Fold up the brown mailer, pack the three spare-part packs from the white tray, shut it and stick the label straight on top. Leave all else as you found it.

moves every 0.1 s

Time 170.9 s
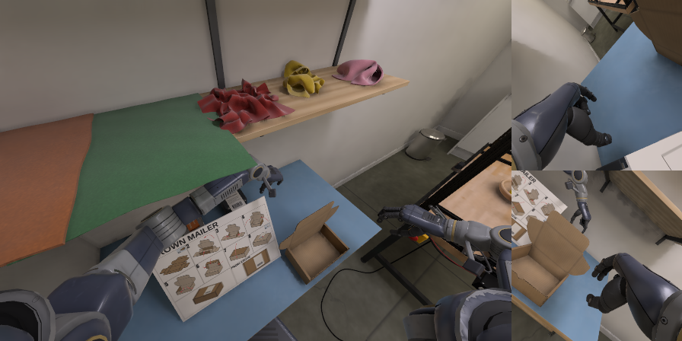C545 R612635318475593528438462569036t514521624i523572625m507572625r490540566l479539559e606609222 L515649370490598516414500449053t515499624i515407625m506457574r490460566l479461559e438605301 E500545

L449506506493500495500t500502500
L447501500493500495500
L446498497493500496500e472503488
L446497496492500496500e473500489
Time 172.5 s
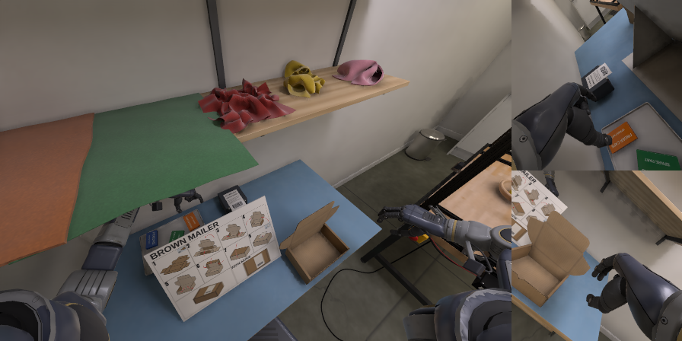C545 R613635318475593528438462569036t514521624i523572625m507572625r490540566l479539559e607609222 L428659352501600499414501449055t515501625i515406625m506457574r490460566l479461559e405617268 E500545

L457513479
L473508487501500501500
L491503495
L500500499
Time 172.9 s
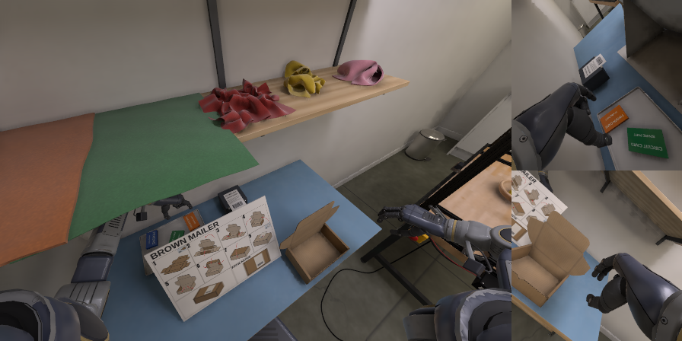C545 R613635318475593528438462569036t514521624i523572625m507572625r490540566l479539559e607609223 L418663348500600500414500449055t515501625i515406625m506457574r490460566l479461559e404618262 E500545

hold
hold
hold
L499499499
L499498499
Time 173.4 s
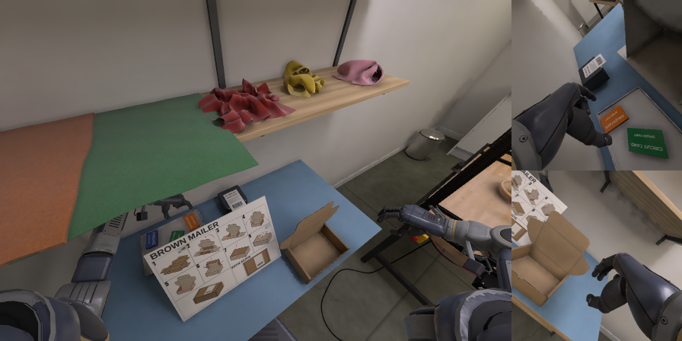C545 R613635318475593528438462569036t514521624i523572625m507572625r490540566l479539559e607609222 L418663348500600500414500449055t515501625i515406625m506457574r490460566l479461559e403618262 E500545

hold
hold
hold
Le493494500
Le486489498
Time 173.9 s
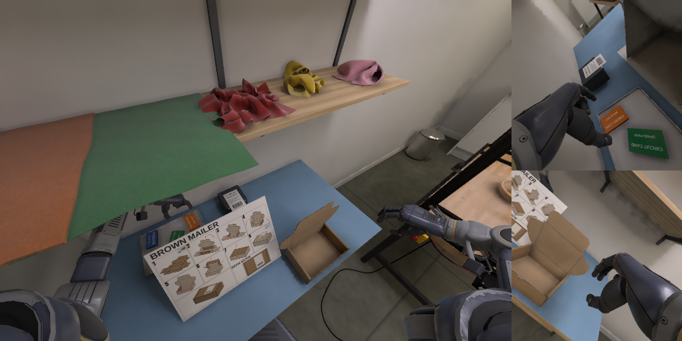C545 R613635318475593528438462569036t514521624i523572625m507572625r490540566l479539559e607609222 L418662348500600500414500449055t515501625i515406625m506457574r490460566l479461559e402617262 E500545

L499500499e483486498
Le483485499
Le483484499
Le483483500
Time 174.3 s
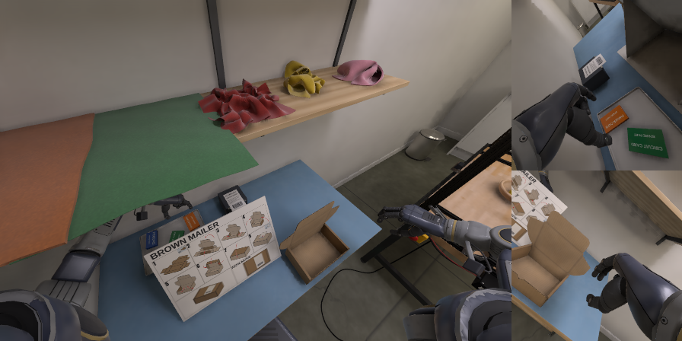C545 R613635318475593528438462569036t514521624i523572625m507572625r490540566l479539559e607609222 L418662348500600500414500449055t515501625i515406625m506457574r490460566l479461559e395611261 E500545

Le487485501
hold
hold
hold
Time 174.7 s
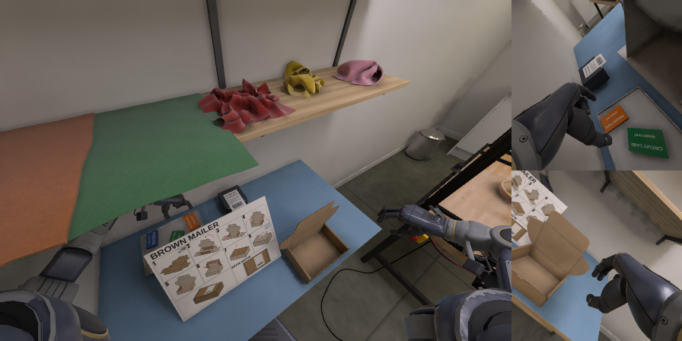C545 R613635318475593528438462569036t514521624i523572625m507572625r490540566l479539559e607609222 L418662348500600500414500449055t515501625i515406625m506457574r490460566l479461559e391607261 E500545

hold
L502520506501497500500t500496500i500505500
L504541512502494501500
L505547513502494501500t500496500i500505500e516513510
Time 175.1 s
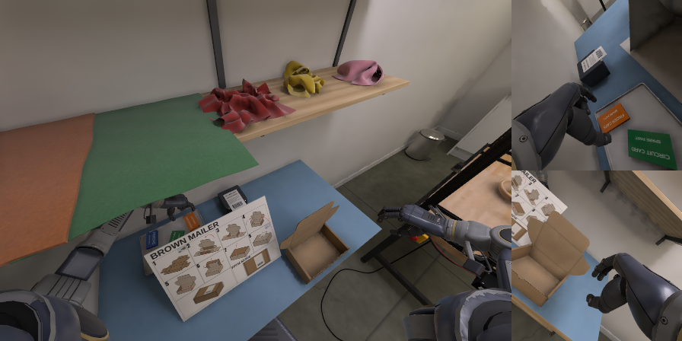C545 R613635318475593528438462569036t514521624i523572625m507572625r490540566l479539559e607609223 L420674352499600502417500444049t515497625i515410625m506457574r490460566l479461559e395610263 E500545

L503543510502495501500t500496500e514510510
L501537504501497501500i500505500e513508508
L500530500t501487500i501514500m500500498r500500498l500500498
L500524499t500498500i500503500m499500500r500499500l500501500
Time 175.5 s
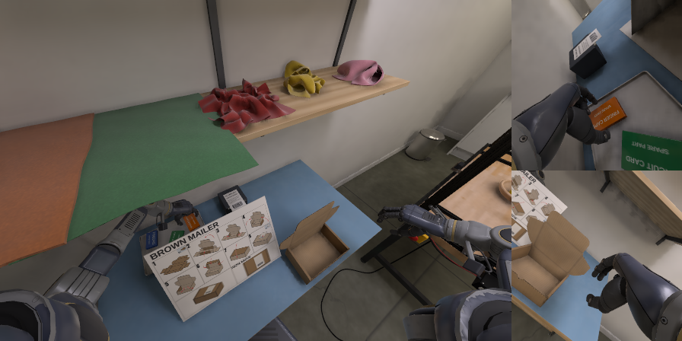C545 R613635318475593528438462569036t514521624i523572625m507572625r490540566l479539559e607609222 L420689354498600502419500441036t516489625i516420625m506457573r490460565l479461558e401614267 E500545

L500518500t500502500i500495500m500500501r500500501l500500501
L500510499r500500501
hold
hold
hold
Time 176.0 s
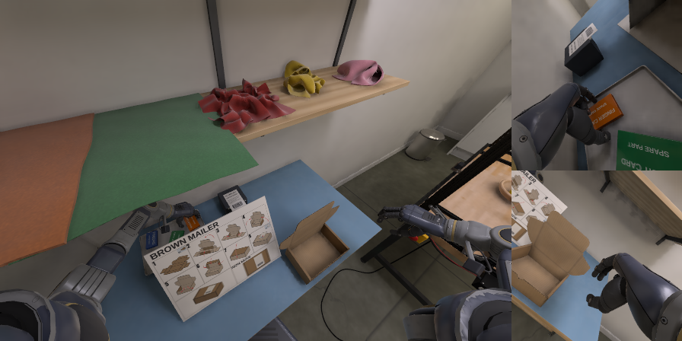C545 R613635318475593528438462569036t514521624i523572625m507572625r490540566l479539559e607609222 L420693354498600502419500441045t515494625i515412625m506457575r490460566l478461560e403615268 E500545

Lt500497500i500504500
Li500505500
Lt500497500i500505500
Lt500497500i500505500
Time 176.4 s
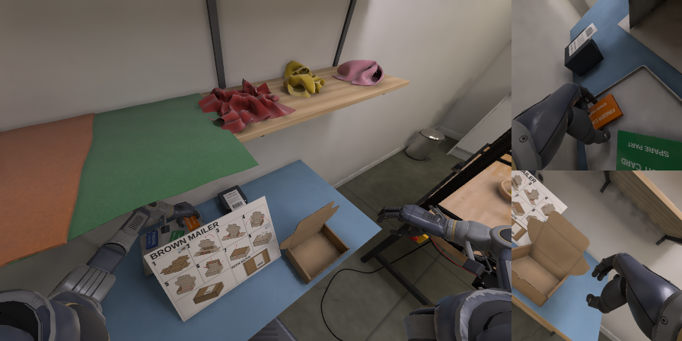C545 R613635318475593528438462569036t514521624i523572625m507572625r490540566l479539559e607609222 L420693354498600502419500441039t515491625i515417625m506457575r490460566l478461560e403615268 E500545

Li500505500
Lt500497500i500505500
Lt500497500i500505500
Lt500497500i500505500
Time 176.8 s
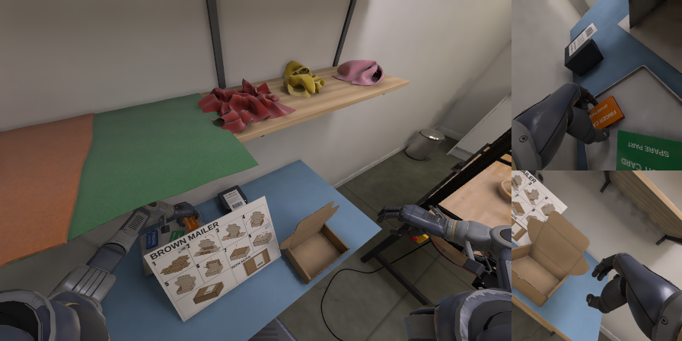C545 R613635318475593528438462569036t514521624i523572625m507572625r490540566l479539559e607609222 L420693354498600502419500441033t515488625i515423626m506457575r490460566l478461560e403615268 E500545

Lt500497500i500505500
Lm500500499
Lt501491499i501508499m500500497r500500498l501500498
Lt501486498i502513497r500500497
Lt501486498m500500497r500500497l501500497
Lt500484498i501516497m500500497r500500497
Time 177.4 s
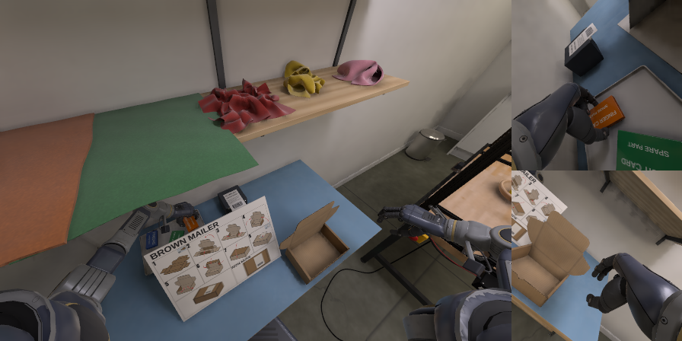C545 R613635318475593528438462569036t514521624i523572625m507572625r490540566l479539559e607609222 L420693354498600502419500441031t515487624i516425625m506457571r490460564l479461558e403615268 E500545

Lm500500497r500500497l501500498
Lt501484498m500500497r500500497l500500498
Lm500500497r500500497l500500498
L500498500
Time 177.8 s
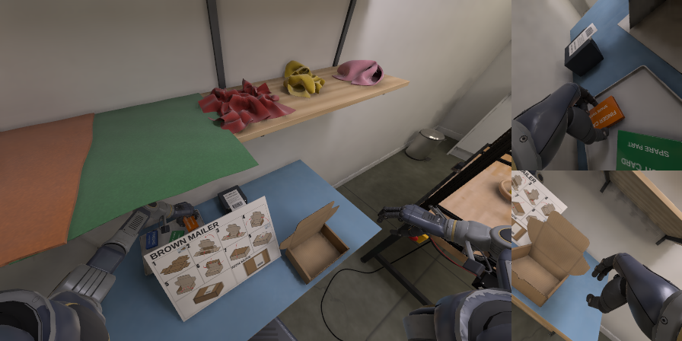C545 R613635318475593528438462569036t514521624i523572625m507572625r490540566l479539559e607609222 L420693354498600502419500441031t515487624i515425625m506457567r490460560l479460555e403615268 E500545

L500491500m500500497r500499497l500499498
L500482499
L499473498
L500466498m500499498r499499499l500499498e486491492
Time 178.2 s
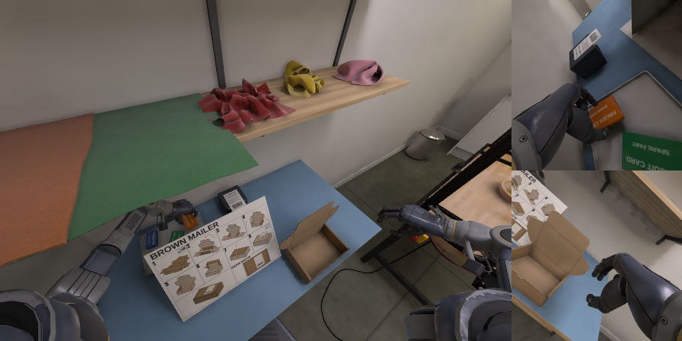C545 R613635318475593528438462569036t514521624i523572625m507572625r490540566l479539559e607609222 L420686354498600503419500441031t515487624i515425625m507457565r490459558l479460553e400614266 E500545

L500463499
L499463499500500500500
L499463499m500499499r500499499
L500466499
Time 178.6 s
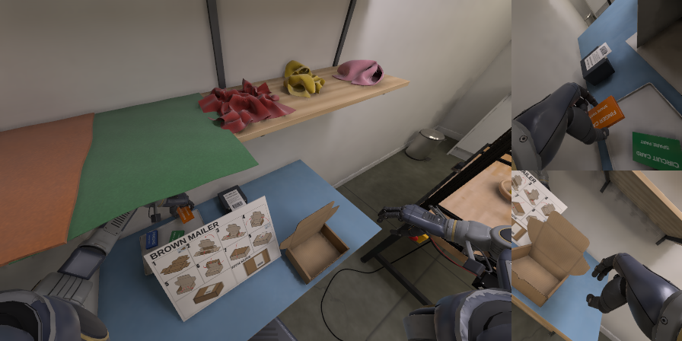C545 R613635318475593528438462569036t514521624i523572625m507572625r490540566l479539559e607609222 L420670354498600503419500441031t515487624i515425625m506455563r490458557l478459551e395610263 E500545

L500479499
L500493499
hold
hold
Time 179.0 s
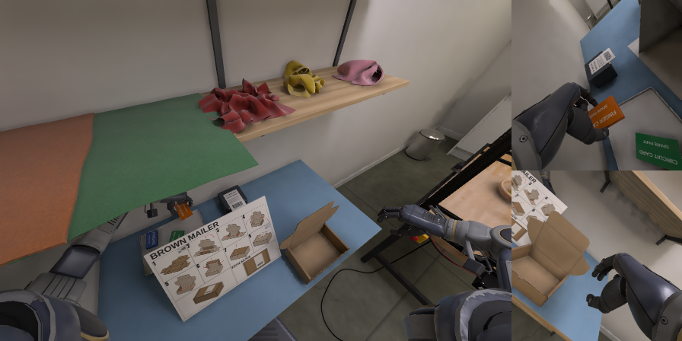C545 R613635318475593528438462569036t514521624i523572625m507572625r490540566l479539559e607609222 L420664354498600503419500441032t515487624i515425625m506455562r490458556l478459551e393608263 E500545

hold
hold
L500499499e504504500
Le510510500
L500499499e514514501
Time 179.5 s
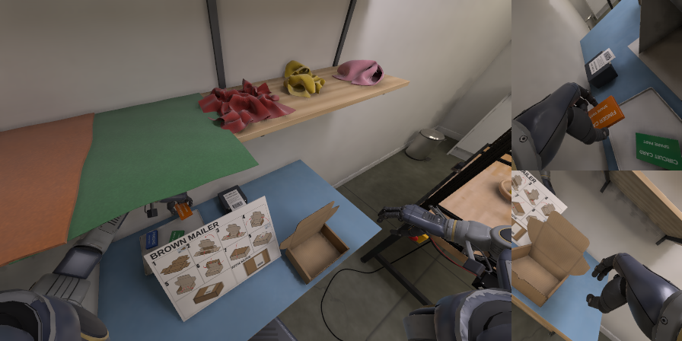C545 R613635318475593528438462569036t514521624i523572625m507572625r490540566l479539559e607609222 L420664354498600503419500441032t515487624i515425625m506455562r490458556l478459551e395611263 E500545

Le515514501
Le513511501
hold
hold
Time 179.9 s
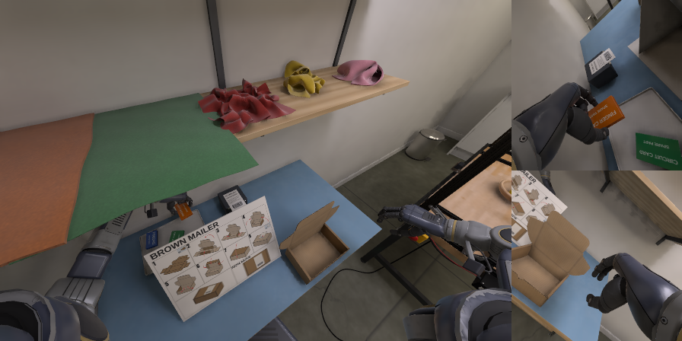C545 R613635318475593528438462569036t514521624i523572625m507572625r490540566l479539559e607609222 L420664354498600503419500441032t515487624i515425625m506455562r490458556l478459551e400615263 E500545

L520491501500501500500
L540482504499503500500
L548478505499504499500
L547478506499504499500
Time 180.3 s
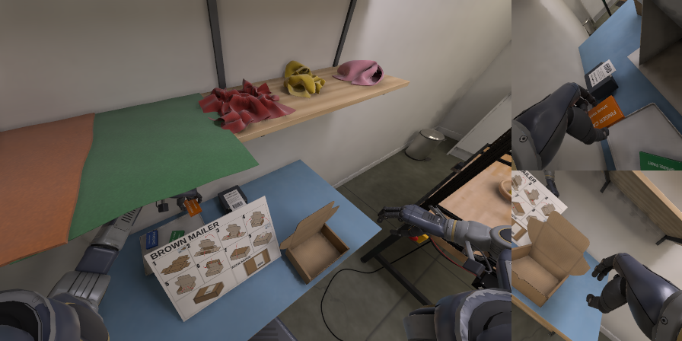C545 R613635318475593528438462569036t514521624i523572625m507572625r490540566l479539559e607609222 L434658356499600502417500444032t515487624i515425625m506455562r490458556l478459551e402615267 E500545

L547480506500503500500e505493520
L548482507501503500500e506493521
L548485509502503500500e509494523
L548489511503502501500
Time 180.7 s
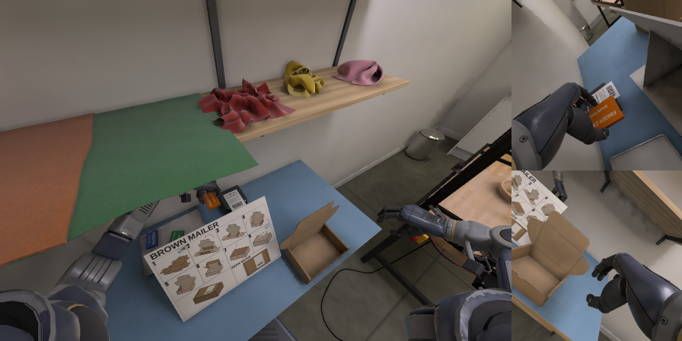C545 R613635318475593528438462569036t514521624i523572625m507572625r490540566l479539559e607609222 L455651359498600503415500448032t515487624i515425625m506455562r490458556l478459551e405612276 E500545

L548493514505501503500
L549496515507500504500
L549498516508500504500
L548499516508500504500e523492525
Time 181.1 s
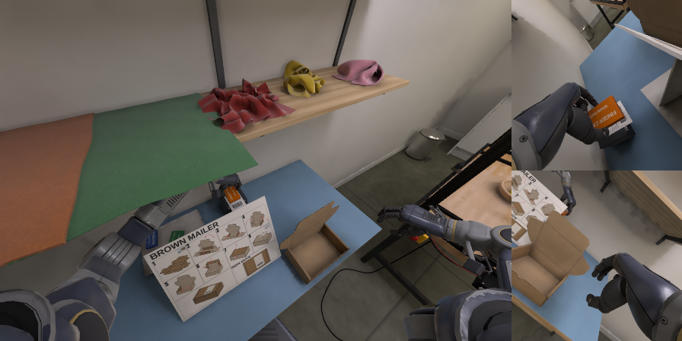C545 R613635318475593528438462569036t514521624i523572625m507572625r490540566l479539559e607609222 L477649366493599511414500449032t515487624i515425625m506455562r490458556l478459551e413610286 E500545

L548499516508500504500e525490525
L548499515508500504500e528490524
L549499511508500504500
L549497505508500504500
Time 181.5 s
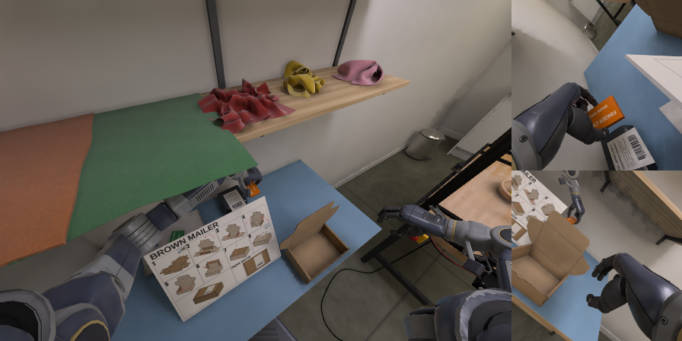C545 R613635318475593528438462569036t514521624i523572625m507572625r490540566l479539559e607609222 L496649372487597520414499449032t515487624i515425625m506455562r490458556l478459551e426606297 E500545

L549496495507500504500
L548495486507500503500
L546493478506500503500
L543491473505500502500e526496506
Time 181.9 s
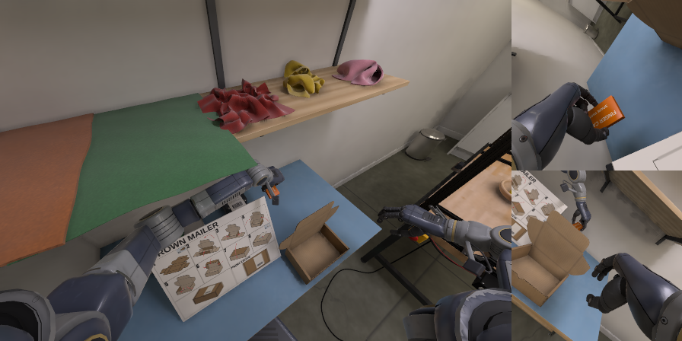C545 R613635318475593528438462569036t514521624i523572625m507572625r490540566l479539559e607609222 L520647368481593531414500449032t515487624i515425625m506455562r490458556l478459551e439605301 E500545

L539487470504500501500e524495506
L535482468e523495505
L530476467500500500500e521493505
L525470466498500499500t500484498r500499499
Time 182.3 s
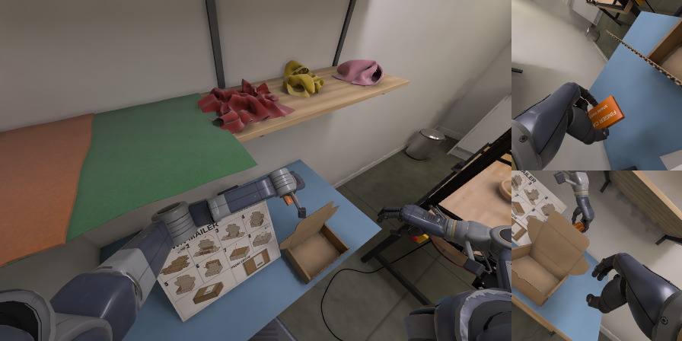C545 R612635318475593528438462569036t514521624i523572625m507572625r490540566l479539559e606609222 L536639355480592534414500449032t515487624i515425625m506455562r490458556l478459551e448602303 E500545

L521467466497500498500
L520467466496500498500
L520467465496500498500
L521469465496500498500
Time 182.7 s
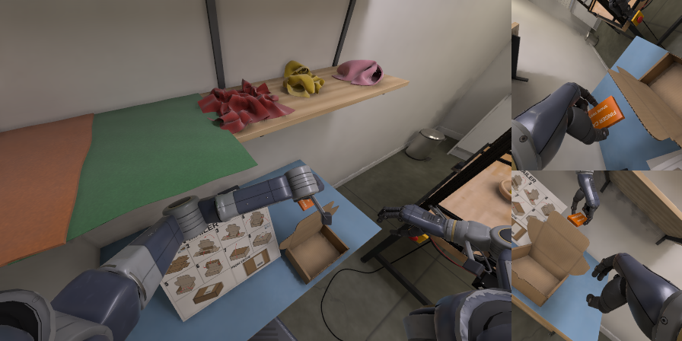C545 R612635318475593528438462569036t514521624i523572625m507572625r490540566l479539559e607609222 L545625340483594529414500449032t514487624i515425625m506455562r490457556l478459551e456598305 E500545

L524477463496500497500e525488502
L528487461495500497500e526491499
L529500461494500497500
L529512464494500497500
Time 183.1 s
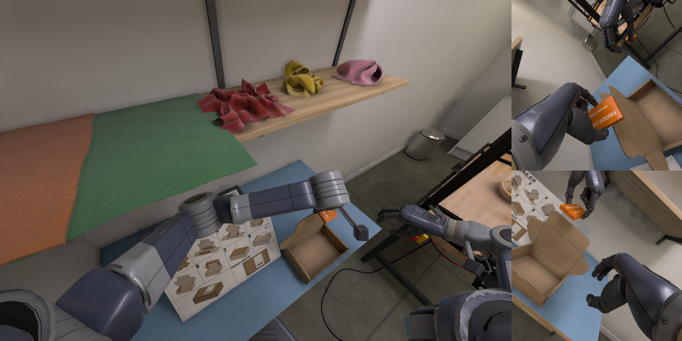C545 R612635318475593528438462569036t514521624i523572625m507572625r490540566l479539559e606609222 L557619323487597522414500449032t514487624i515425625m506455562r490457556l478459551e467595305 E500545

L522527472496500497500
L514539482497500498500
L506547491
L501550497e495518489
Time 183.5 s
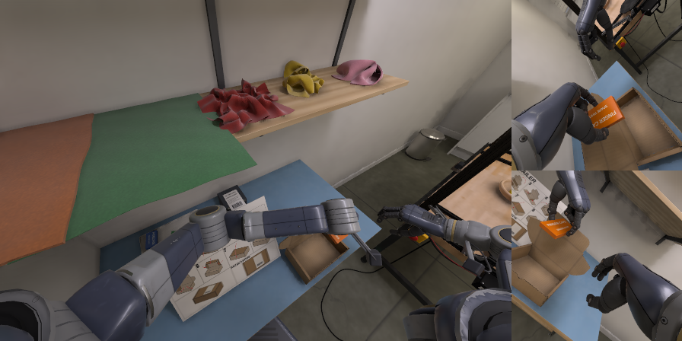C545 R612635318475593528438462569036t514521624i523572625m507572625r490540566l479539559e606609222 L565635315489598517414499449032t514487624i515425625m506455562r490457556l478459551e471602299 E500545

L499551499501500499500e493517490
L499550500e495516489
L499550499e498515488
L499547498501501500500
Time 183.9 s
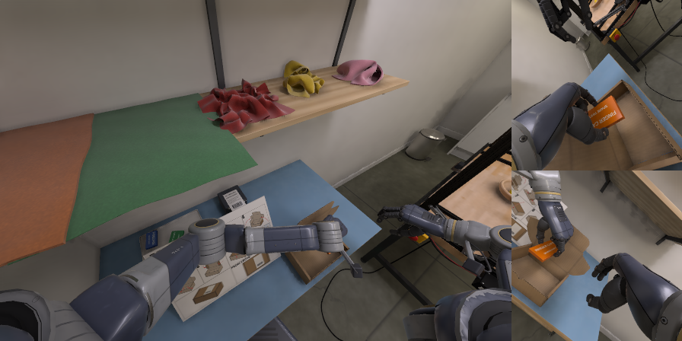C545 R612635318475593528438462569036t514521624i523572625m507572625r490540566l479539559e606609222 L565658315489598517414500449032t514487624i515425625m506455562r490457556l478459551e469609294 E500545

L499529499
L498509499
hold
hold
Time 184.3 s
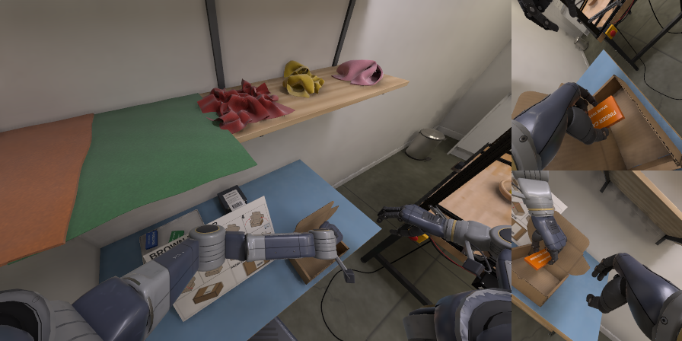C545 R612635318475593528438462569036t514521624i523572625m507572625r490540566l479539559e606609222 L565666315489598518414500449032t514487624i515425625m506455562r490457556l478459551e468611292 E500545

hold
hold
L498514501495499497500
L497530502490499494500
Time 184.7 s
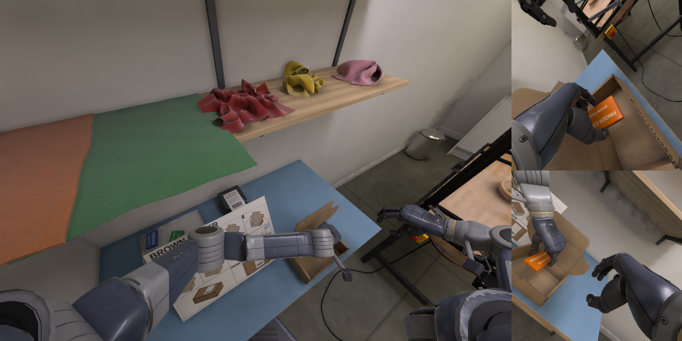C545 R612635318475593528438462569036t514521624i523572625m507572625r490540566l479539559e606609222 L565670315492599513414500449032t514487624i515425625m506455562r490457556l478459551e468612291 E500545

L496536502491500494500
L496535502494500495500
L497535501496500497500
L498534500497500498500
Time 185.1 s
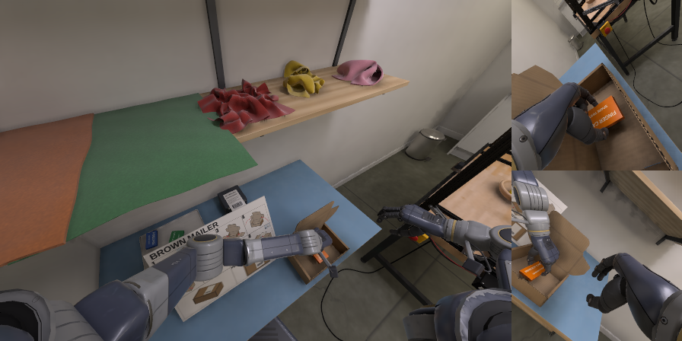C545 R612635318475593528438462569036t514521624i523572625m507572625r490540566l479539559e607609222 L564686316498600504414500449032t514487624i515425625m506455562r490457556l478459551e467616288 E500545

L499526499
L499518499
L499509499e505497501
Le502497503
